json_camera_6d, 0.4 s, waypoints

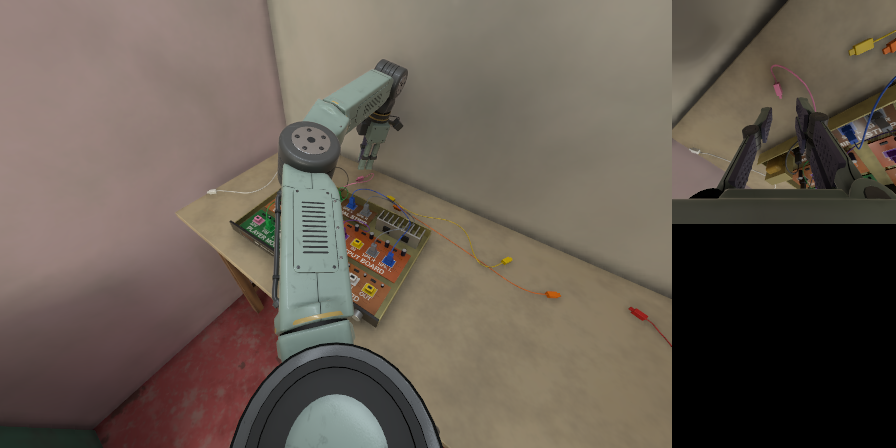R 90 -206 785, -16 59 79, 23 80 -56, 30. Base. Camera 548, 0 -67 -75
{"arm": {"position": [0.090, -0.206, 0.785], "rotation": [0.961, -0.091, 0.262, 0.228, 0.799, -0.557], "gripper": 0.030}, "base": [0.000, 0.000, 0.000]}

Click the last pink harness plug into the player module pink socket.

{"arm": {"position": [0.087, -0.179, 0.850], "rotation": [0.867, -0.365, 0.339, 0.498, 0.648, -0.576], "gripper": 0.021}, "base": [0.000, 0.000, 0.000]}
